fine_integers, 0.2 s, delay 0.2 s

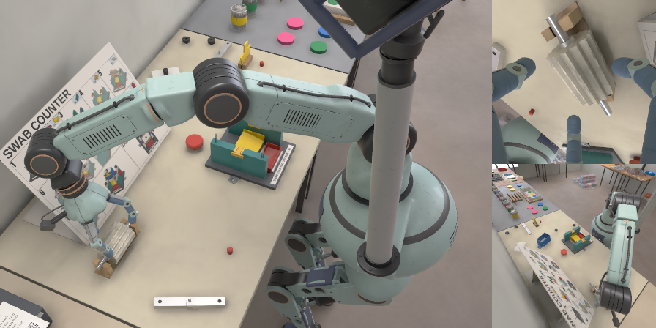R 450 370 80, -35 0 -94, 47 -87 -17, 89, tips 0 -53 147, 46 26 146, -46 26 147. Base. Camera -32 784 1013, 23 -60 -77, -92 -39 2
44954,36955,8037,-29094,-7761,5208,8950,0,-5301,14660,4563,2605,14633,-4566,2629,14667,0,0,0

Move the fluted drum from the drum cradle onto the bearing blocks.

43875,36918,4710,-29131,-7778,5095,8963,0,-5345,14696,4646,2600,14659,-4582,2669,14614,2,1,0
